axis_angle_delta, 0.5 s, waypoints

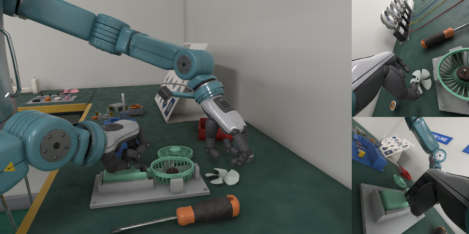R 382 -35 49, 35 37 -86, 60 62 51, 0, tips 21 44 80, 17 49 125, 6 44 74. L 562 -31 31, 1 0 -100, -51 86 0, 18, tips 17 -23 107, 17 -70 108, 6 -43 74. Base. Camera 375 -543 278, 16 95 -26, 98 -17 -3

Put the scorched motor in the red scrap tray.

right position: -0.1 -0.4 -2.1; rotation: -0.79 0.61 -0.03 2.7; thumb: 0.0 -0.1 0.0; index: 0.3 -1.3 -0.6; middle: 0.0 0.0 0.0
left position: 0.2 0.0 3.6; rotation: -0.05 0.69 -0.73 1.0; thumb: 0.0 0.0 0.0; index: 0.0 0.0 0.0; middle: 0.0 0.0 0.0
base: 0.0 0.0 0.0
